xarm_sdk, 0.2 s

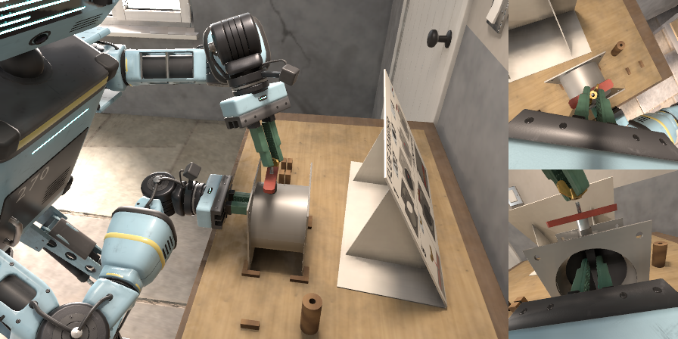R 570 23 117, 99 10 -1, 10 -99 0, 13. L 582 24 231, 36 -25 -90, -57 -82 0, 13. Base. Camera 704 -557 637, -21 78 -59, 97 25 -1
right.set_servo_cartesian([569.6, 22.6, 117.5, -177.7, -89.4, 3.5])
right.set_gripper_position(104)
left.set_servo_cartesian([581.9, 24.4, 231.2, 179.8, -25.8, -34.4])
left.set_gripper_position(102)
base.move(0.0, 0.0, 0.0)

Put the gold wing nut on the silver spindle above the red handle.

right.set_servo_cartesian([569.5, 22.7, 117.9, -176.0, -89.4, 1.9])
right.set_gripper_position(0)
left.set_servo_cartesian([581.9, 24.5, 226.0, 179.8, -25.8, -34.3])
left.set_gripper_position(3)
